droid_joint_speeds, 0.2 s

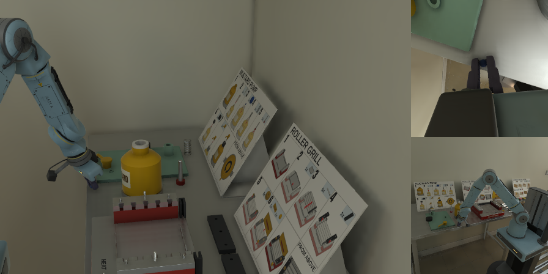R joints 29 41 -7 117 -34 8 56, 465 -306 15, 15 -27 -95, -87 -50 1, 11. Torso joints 532. Base. Camera -1010 -370 784, 90 -17 -39, -18 -98 1

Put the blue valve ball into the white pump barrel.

[0.17, -0.22, 0.20, 0.00, -0.05, 0.26, -0.21, 1.00, 0.000, 0.000, 0.000, 0.00]
